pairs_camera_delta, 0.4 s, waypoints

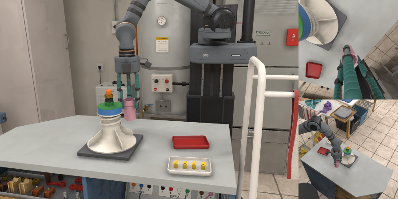R -83 19 1097, 3 96 28, -88 -11 45, 52. Camera 436, -2 -96 -28

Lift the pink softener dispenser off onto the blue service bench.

position x=+2 y=+50 z=+17 rotation rx=-0.1 ry=-0.1 rz=+0.4 grip=-6
